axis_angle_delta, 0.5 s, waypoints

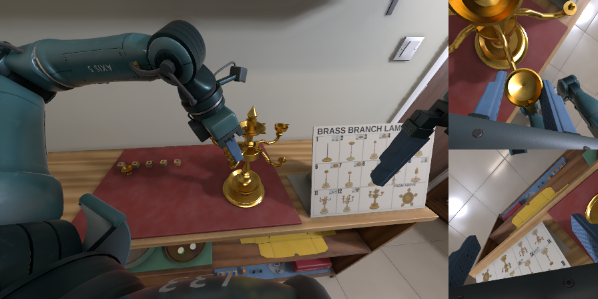R 320 -148 343, 0 0 -100, 0 100 0, 110. L 361 141 278, 33 -25 -91, -61 -79 0, 40. Base. Head 26 37. Camera 108 38 487, 72 35 -60, 44 -90 0

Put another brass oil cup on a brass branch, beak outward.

right position: 0.0 0.0 0.0
left position: 0.0 0.1 -0.9; rotation: -0.09 -0.22 0.97 0.9; gripper: 3.0
base: 0.0 0.0 0.0
head: -0.5 -0.1
